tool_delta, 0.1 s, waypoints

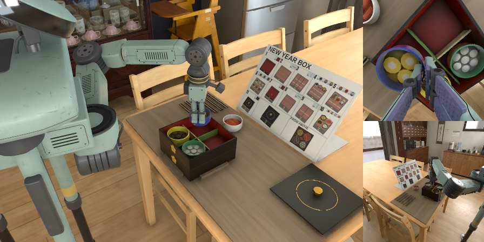R 38 658 891, 0 100 0, -19 0 -98, 3. Base. Camera 1523, -2 60 80, 100 3 0

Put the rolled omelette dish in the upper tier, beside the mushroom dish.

R501500530500500500497 B500500500
